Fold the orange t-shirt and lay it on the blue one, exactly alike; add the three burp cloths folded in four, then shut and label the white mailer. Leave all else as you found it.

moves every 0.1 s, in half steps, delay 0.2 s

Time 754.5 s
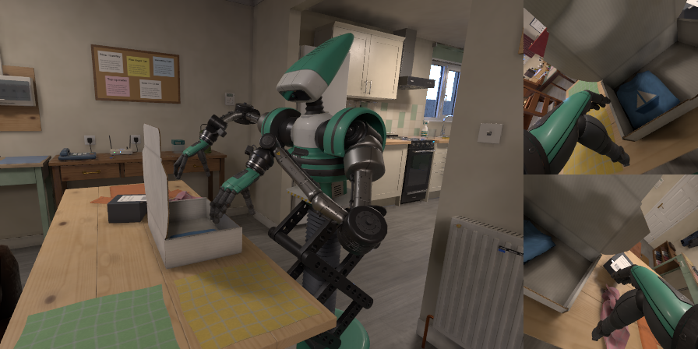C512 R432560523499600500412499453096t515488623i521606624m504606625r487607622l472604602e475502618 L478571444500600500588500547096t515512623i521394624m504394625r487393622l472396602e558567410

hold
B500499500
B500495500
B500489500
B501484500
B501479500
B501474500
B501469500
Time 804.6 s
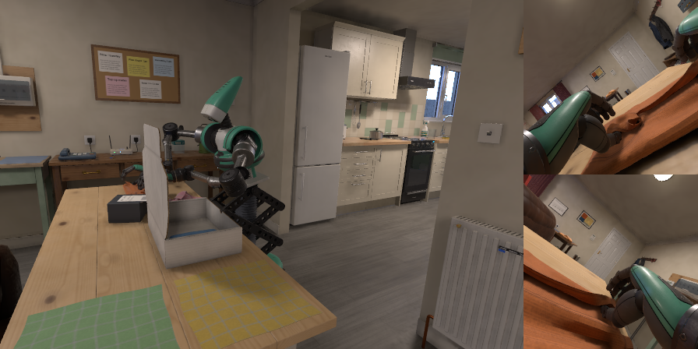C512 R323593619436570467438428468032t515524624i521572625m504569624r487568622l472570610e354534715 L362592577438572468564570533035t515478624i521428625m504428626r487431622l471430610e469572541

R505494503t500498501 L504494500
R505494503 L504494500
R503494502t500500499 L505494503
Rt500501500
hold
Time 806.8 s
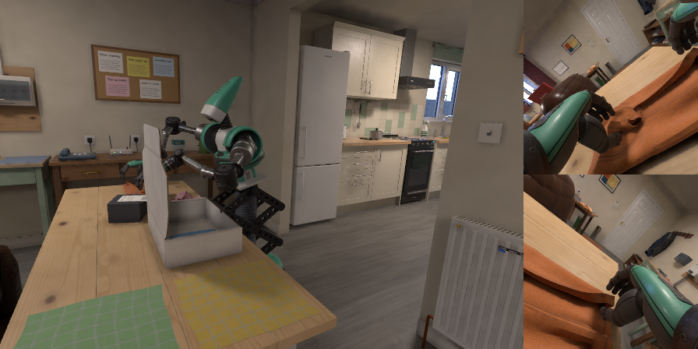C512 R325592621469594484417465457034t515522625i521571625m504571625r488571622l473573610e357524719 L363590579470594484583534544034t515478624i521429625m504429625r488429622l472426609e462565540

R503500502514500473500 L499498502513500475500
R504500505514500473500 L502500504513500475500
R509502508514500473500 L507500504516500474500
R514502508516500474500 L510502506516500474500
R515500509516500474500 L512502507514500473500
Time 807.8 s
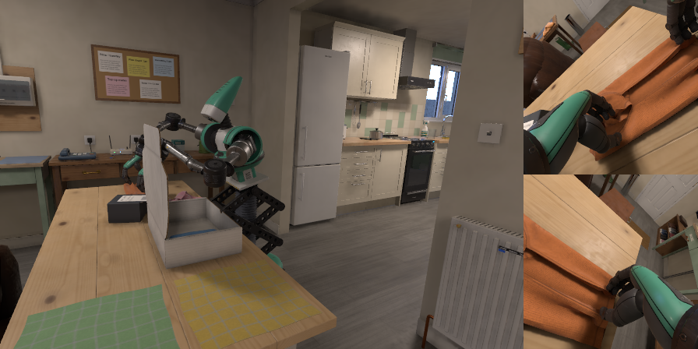C512 R331594625516598508413518454034t515522625i521571625m504571625r488571622l473573610e357518714 L368592582517598509587481546034t515478624i521429625m504429625r488429622l472426609e450563543

R515498509 L525498513
R513494510499500502500 L520494510499500502500
R511488509498500503500 L517490506498500503500
R511484509498500503500 L519486504498500503500
R509480508498500503500 L516480500497500505500
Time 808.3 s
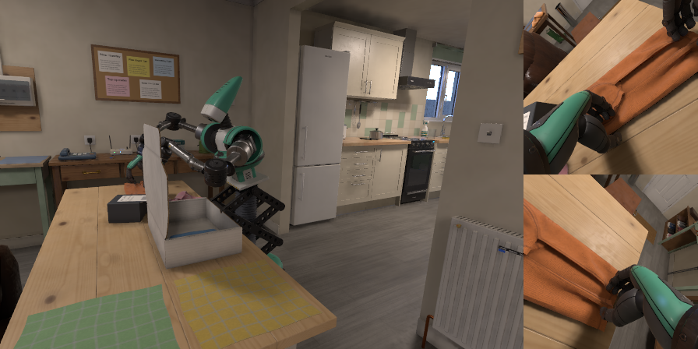C512 R336593628521597511414524455034t515522625i521571625m504571625r488571622l473573610e358517716 L375592586521597511586476545034t515478624i521429625m504429625r488429622l472426609e452562542

R508476507497500505500 L514478499
R506474506 L514476497498500503500
R504472505498500503500 L512474496498500503500
R502472504498500503500 L510474495498500503500
R502474504498500503500 L509476494498500503500
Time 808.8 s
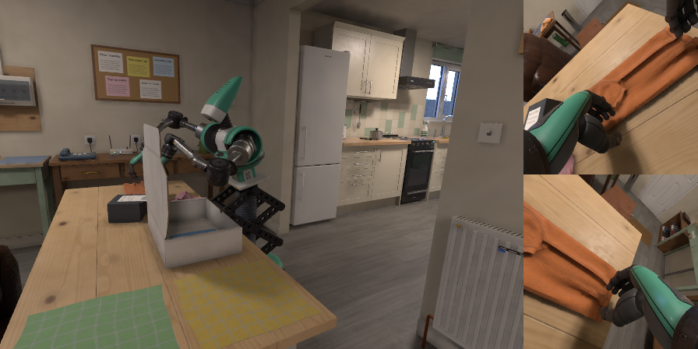C512 R338588630517598509413520454034t515522625i521571625m504571625r488571622l473573610e360515720 L379587586518598509587480546034t515478624i521429625m504429625r488429622l472426609e455560540

L507486497
L503496499
R500500500
R500498500
R501496503 L499498502500502500500t500498500i500503500m500502500r500502500l500503500
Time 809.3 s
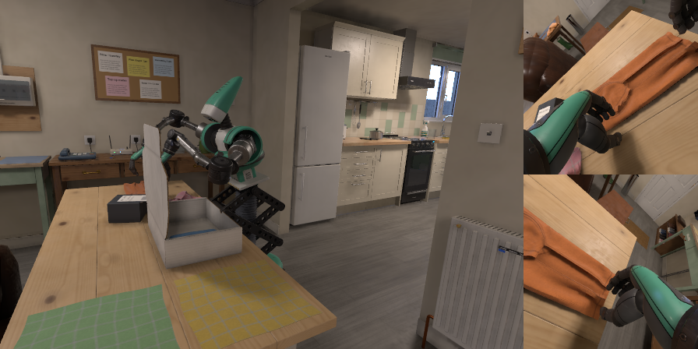C512 R338583630515599507413517454034t515522625i521571625m504571625r488571622l473573610e361513722 L381582585515599508587483546034t515478624i521429625m504429625r488429622l472426609e456559539

R501492514499500502500e501508517 L495496504501508503500t500496500i500502500m500501500
R501490529498500503500 L490494508500514504500t501486497i500507498m500503499r500502500
R502488536498500503500 L487492511500520504500t500498500i500502500m500501500
R501484538500500504500 L485492514500522504500t500490498i500506499m500503500
R502484539499500506500 L483492516499524506500t499506502i500498501m500500501
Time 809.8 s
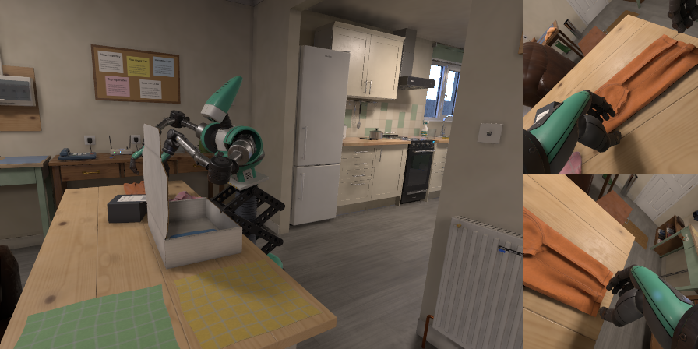C512 R338582633514599507413516454034t515522625i521571625m504571625r488571622l473573610e361514726 L379581585514599507590484541027t516473624i521432625m504430625r488430622l472429609e456559539

R503484542497500505500 L482492515500524507500
R502482543497500505500 L481492516500526507500i500496501
R502480543497500505500 L479494520499528509500t500503500
R503482542497500505500 L476494520499528509500
R505482543499500506500 L473496521499530509500
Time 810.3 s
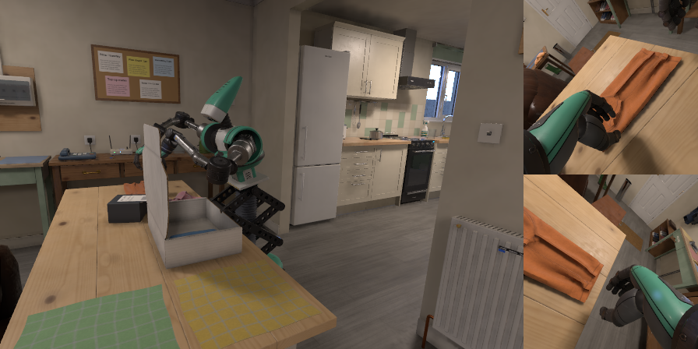C512 R339577644509600504412510454034t515522625i521571625m504571625r488571622l473573610e366516738 L374579589510599504598489519027t515474625i521432625m504432625r488431622l472429609e454559540

R505482543499500506500 L472496523499532509500
R504482540496500507500 L473498526500532507500
R503482537497500505500 L470498526500532507500e481498507
R504482535499500506500 L466498529499532506500
R505484534 L464498529500534504500
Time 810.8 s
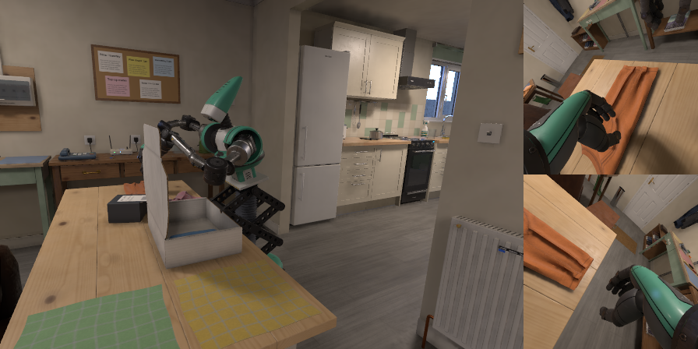C512 R340572656502600501411503454034t515522625i521571625m504571625r488571622l473573610e373521752 L367578595503600501599497490028t515475624i521432626m504431625r488431622l472429609e451560542

R506484532500500500500 L460502534501536503500
R506484529 L457502537502536501500
R506484529 L456504539500534500500
R506484529 L453504539499534502500
R507484527 L452506541501534503500
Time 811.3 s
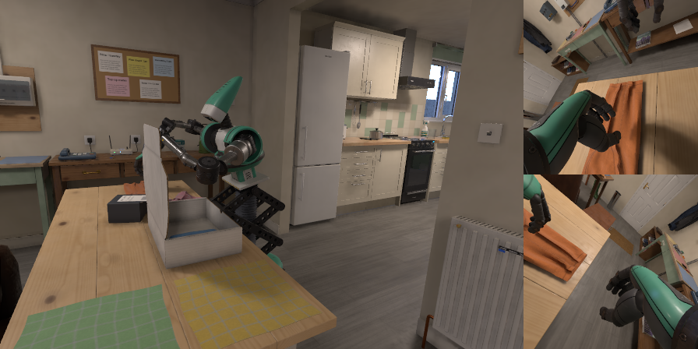C512 R341568665500600500411500454034t515522625i521571625m504571625r488571622l473573610e380528760 L356579604501600500591499458028t515475624i521432626m504431625r488431622l472429609e441561547

R507486523 L455506540502534501500
R504488521 L457508540500532500500
R503488518 L461510537500532500500
R504490516 L464510537501532503500
R503490514 L468510534501530503500
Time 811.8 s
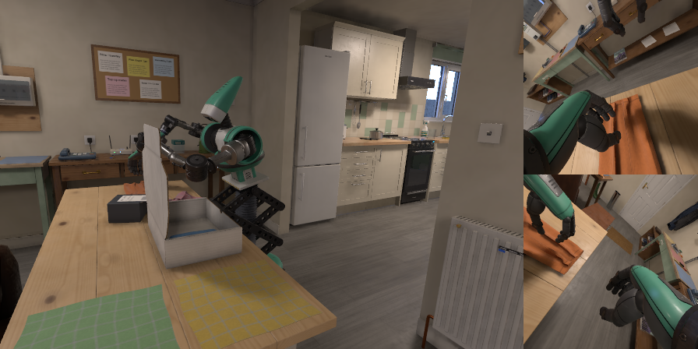C512 R342564671500600500411500454034t515522625i521571625m504571625r488571622l473573610e384534764 L345580614501600500575500434028t515475624i521432626m504431625r488431622l472429609e427560557

R502490513 L472512530500526500500
R498490511 L475520529500520500500
R498490508 L476530528499516502500
R501492505 L483536520499512502500
R501496505 L490538513500508500500
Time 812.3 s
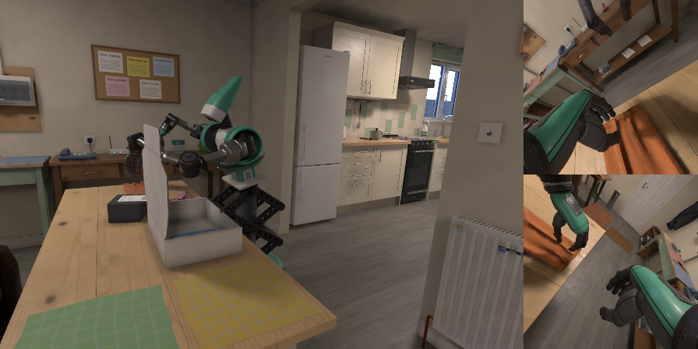C512 R343562676500600500411500454034t515522625i521571625m504571625r488571622l473573610e386537766 L335585625501600500553500415028t515475624i521432626m504431625r488431622l472429609e418559569

R502498504 L497536505
L499534502502502501500e504510498
R502500501 L500520500e503504495
Le501502498
hold
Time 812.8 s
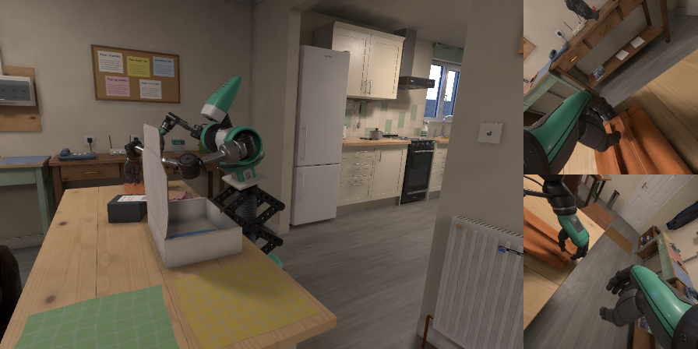C512 R343561677500600500411500454034t515522625i521571625m504571625r488571622l473573610e387538767 L333595628501600500546500411028t515475624i521432626m504431625r488431622l472429609e416562573

R502498501
hold
L500502500
L499506502
L500506504
L501506503
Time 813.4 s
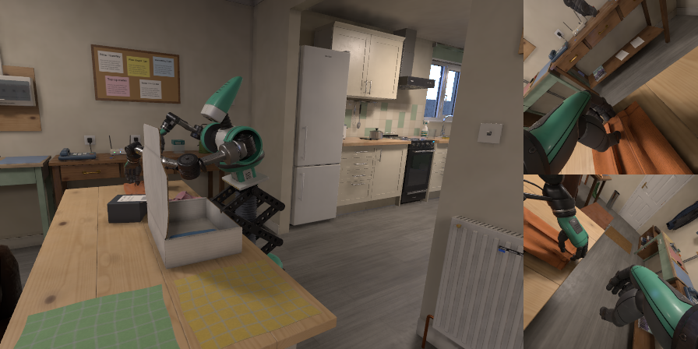C512 R343561677500600500411500454034t515522625i521571625m504571625r488571622l473573610e387538767 L332596628500600500546500411028t515475624i521432626m504431625r488431622l472429609e416562573

L499506502
L500506500
L502508501
hold
hold
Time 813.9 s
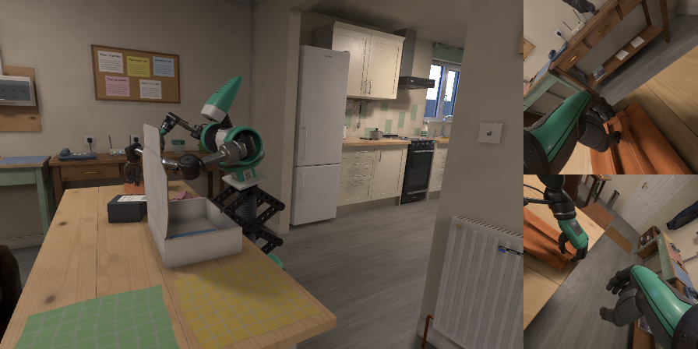C512 R343560677500600500411500454034t515522625i521571625m504571625r488571622l473573610e387538767 L332597629500600500546500411028t515475624i521432626m504431625r488431622l472429609e416563574

hold
L500506500
hold
L500506500500500500500
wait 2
Lt500495501i500506500m500505500r500505500l500505500
L502506497t500495500
L503506495i500506500m500505500r500505500l500505500
L503508495t500493500i500506500m500506500r500505500l501505500
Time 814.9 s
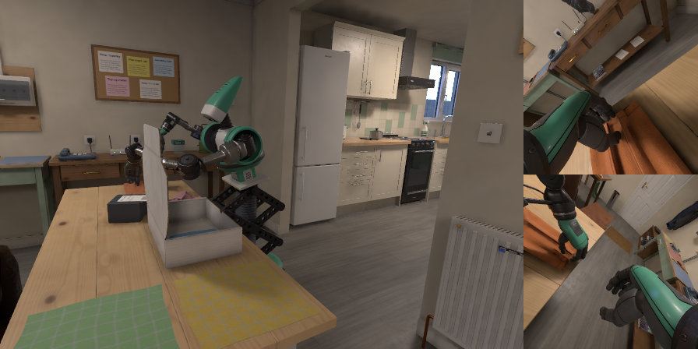C512 R343560677500600500411500454034t515522625i521571625m504571625r488571622l473573610e387538767 L332597629500600500546500411028t515475624i521432626m504432625r488432622l472430609e416563574

Lt500495500i500506500m500505500r500505500l501505500
L502506497t500495500i500506500m500506500r500505500l500505500
L503508495t500493500i500507500m500506500r500506500l500504500
L503508495i500507500m500506500r500506500l500504500
L503506495t500493499i500507499m500506499r500506500l500504500
